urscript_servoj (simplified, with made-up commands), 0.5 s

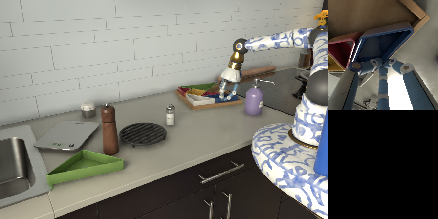R joints 61 71 78 95 -61 66 -142, 563 -73 39, 9 24 -97, -98 21 -4, 0, tips 0 -10 146, 4 4 145, -6 4 145. Torso joints 590. Base. Camera -367 824 500, 79 -48 -38, -52 -85 -1
servoj([1.0610, 1.2372, 1.3611, 1.6564, -1.0661, 1.1471, -2.4724])
rq_move(255)
set_thumb([0.000, -0.010, 0.146])
set_index([0.004, 0.004, 0.145])
set_middle([-0.006, 0.004, 0.145])
set_torso([0.590])
set_base([0.000, 0.000, 0.0000])

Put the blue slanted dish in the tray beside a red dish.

servoj([1.0621, 1.2379, 1.3591, 1.6586, -1.0679, 1.1439, -2.4720])
rq_move(246)
set_thumb([0.000, -0.014, 0.145])
set_index([0.008, 0.006, 0.145])
set_middle([-0.009, 0.006, 0.145])
